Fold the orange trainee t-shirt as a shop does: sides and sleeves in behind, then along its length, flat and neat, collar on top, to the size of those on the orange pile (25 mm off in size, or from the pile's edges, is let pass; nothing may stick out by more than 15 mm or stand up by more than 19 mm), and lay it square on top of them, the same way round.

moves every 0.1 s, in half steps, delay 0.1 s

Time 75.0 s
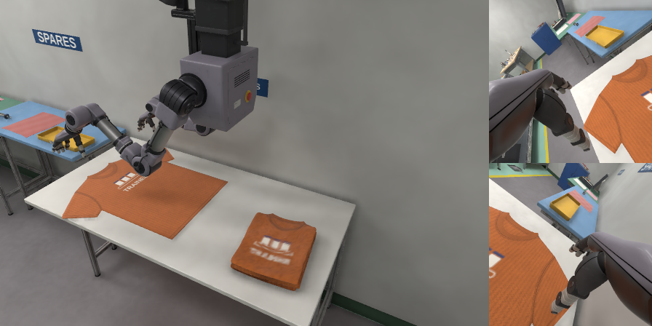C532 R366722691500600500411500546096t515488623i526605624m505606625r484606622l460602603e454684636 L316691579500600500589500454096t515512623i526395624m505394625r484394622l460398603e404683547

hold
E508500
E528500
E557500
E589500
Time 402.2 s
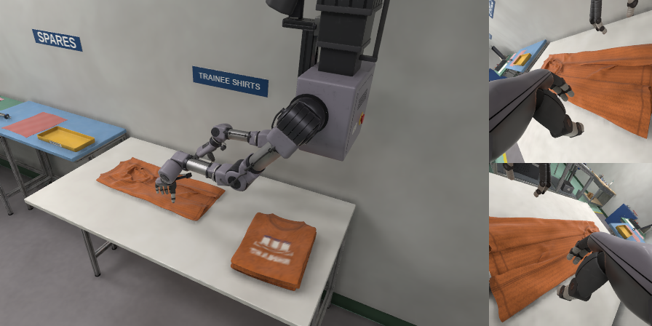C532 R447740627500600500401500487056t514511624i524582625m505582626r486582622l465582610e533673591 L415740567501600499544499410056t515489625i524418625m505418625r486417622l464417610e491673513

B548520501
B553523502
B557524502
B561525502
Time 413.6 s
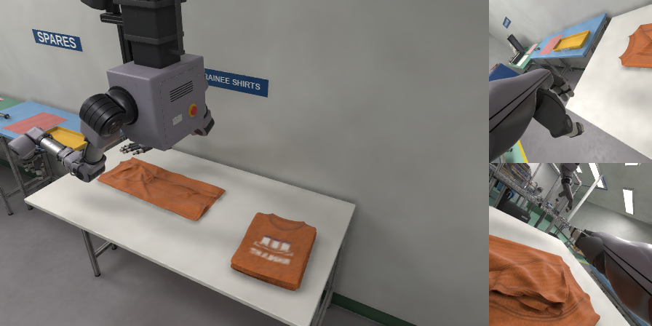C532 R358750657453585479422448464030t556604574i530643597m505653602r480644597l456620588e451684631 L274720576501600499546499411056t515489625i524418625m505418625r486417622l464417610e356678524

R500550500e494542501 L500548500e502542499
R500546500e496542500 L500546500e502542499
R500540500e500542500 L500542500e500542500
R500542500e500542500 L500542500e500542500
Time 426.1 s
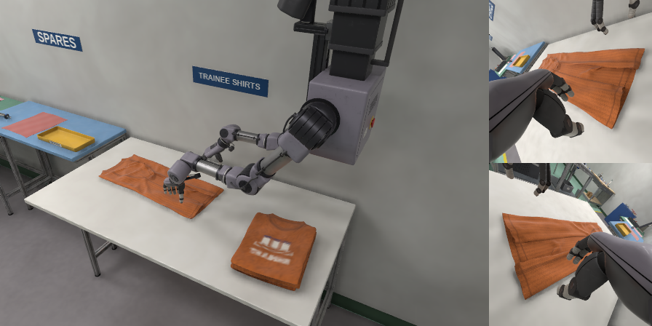C532 R462740626500600500401500489056t515512625i524582626m505583625r486582621l465582609e552677588 L430739566500600499544499410056t515489625i524418625m505418625r486417622l464417610e510676511

hold
hold
hold
hold
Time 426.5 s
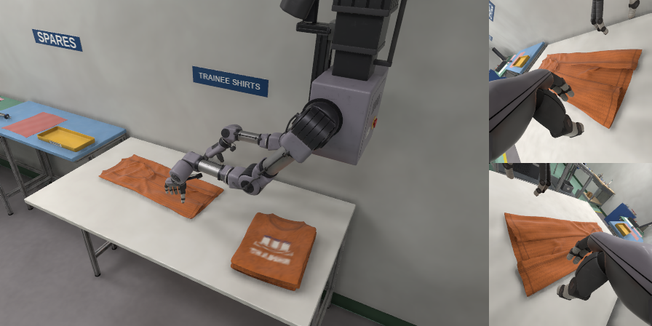C532 R463740626500600500401500489056t515512625i524582626m505583625r486582621l465582609e552677588 L430739566500600499544500410056t515489625i524418625m505418625r486417622l464417610e510676511

hold
hold
E505500
E523500
E550500
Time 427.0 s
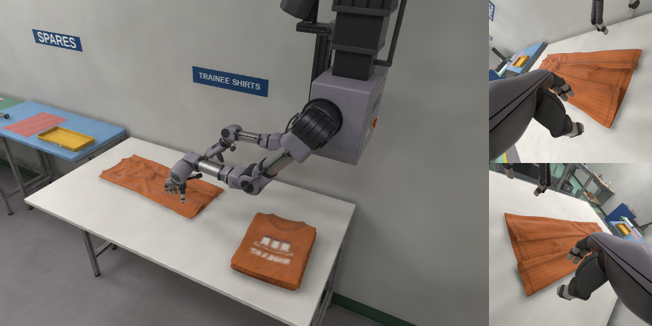C532 R463740626500600500401500489056t515512625i524582626m505583625r486582621l465582609e553677588 L430739566500600499544499410056t515489625i524418625m505418625r486417622l464417610e510676511

E582500
E612500
E635500
E650500
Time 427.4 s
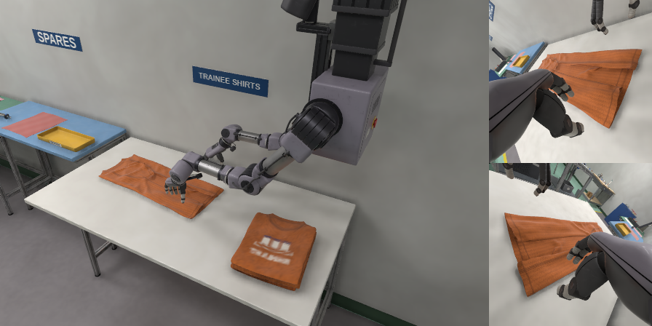C532 R463740626500600500401500489056t515512625i524582626m505583625r486582621l465582609e553677588 L430739566500600499544499410056t515489625i524418625m505418625r486417622l464417610e510676511

E656500
E653500
E642500
E621500
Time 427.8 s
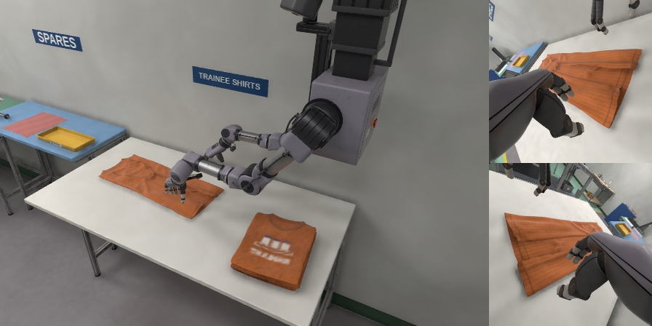C532 R463740626500600500401500489056t515512625i524582626m505583625r486582621l465582609e553677588 L430739566500600499544499410056t515489625i524418625m505418625r486417622l464417610e510676511

E593500
E559500
hold
hold
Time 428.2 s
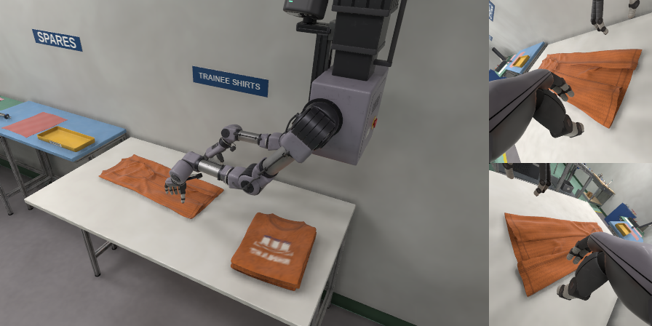C532 R463740626500600500401500489056t515512625i524582626m505583625r486582621l465582609e553677588 L430739566500600499544499410056t515489625i524418625m505418625r486417622l464417610e510676511

hold
hold
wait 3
E491500
E471500
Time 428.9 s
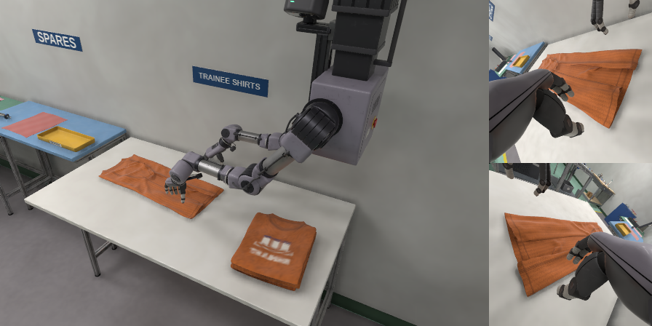C532 R463740626500600500401500489056t515512625i524582626m505583625r486582621l465582609e553677588 L430739566500600499544499410056t515489625i524418625m505418625r486417622l464417610e510676511

E441500
E410500
E381500
E359500
